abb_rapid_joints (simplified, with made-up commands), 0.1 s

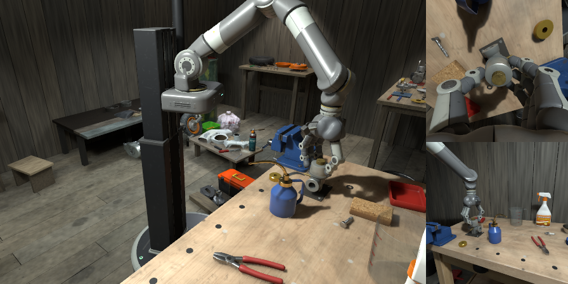R joints -2 47 -36 94 19 59 168, 599 -238 104, 0 0 -100, -62 78 0, 55, tips 0 -37 176, 30 32 178, 0 42 179, -30 32 178. Torso joints 861. Camera 501 -1148 558, -26 87 -41, 96 29 1
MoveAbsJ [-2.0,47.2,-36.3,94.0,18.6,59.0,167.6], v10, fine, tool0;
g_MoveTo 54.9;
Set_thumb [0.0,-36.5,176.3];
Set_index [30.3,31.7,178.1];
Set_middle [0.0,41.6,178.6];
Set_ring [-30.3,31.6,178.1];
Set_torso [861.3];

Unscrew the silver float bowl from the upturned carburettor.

MoveAbsJ [-1.9,47.2,-36.0,94.0,18.5,58.9,161.3], v20, fine, tool0;
g_MoveTo 38.6;
Set_thumb [0.0,-19.8,170.2];
Set_index [30.3,27.3,175.5];
Set_middle [0.0,27.8,175.6];
Set_ring [-30.3,27.3,175.5];
Set_torso [862.4];
